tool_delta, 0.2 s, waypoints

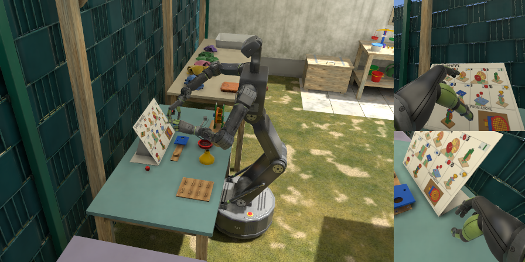R -137 1206 2159, 6 94 -33, -94 -5 -34, 35, tips 15 22 124, 24 72 125, 6 72 125, -10 40 66, -21 39 60. L -119 1108 1893, -73 41 55, 64 71 31, 96, tips 15 12 123, 23 -105 124, 6 -107 125, -10 -40 66, -21 -40 59. Base. Camera 1282, 1 52 86, 100 -2 0

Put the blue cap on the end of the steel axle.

R490498502502493496499t500501500i500500500m500499500r500501499l500500500 L500500500500500500499t500500500i500499500m500500500r500500500l500500500 B500500500
